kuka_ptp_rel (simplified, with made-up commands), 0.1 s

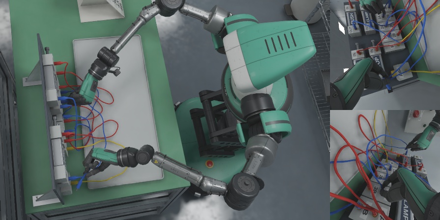R joints 119 30 -107 74 103 -20 -68, 761 -45 107, 85 -1 -53, 1 100 0, 0, tips 15 37 124, 19 53 126, 6 45 62, -10 43 56, -22 42 50. L joints 139 48 -121 91 60 -35 -8, 735 253 173, 70 48 -53, -58 81 -4, 0, tips 15 -40 125, 19 -50 126, 7 -43 65, -10 -41 59, -21 -40 53. Torso joints 157. Base. Camera 720 570 1592, -19 -33 -93, -97 20 13

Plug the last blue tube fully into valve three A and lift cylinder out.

R: GRIP(0.1)
L: SET_middle({middle_x 0.0, middle_y -1.0, middle_z -1.4})
L: SET_ring({ring_x 0.1, ring_y -0.6, ring_z -1.2})
L: SET_little({little_x -0.2, little_y -0.3, little_z -0.9})
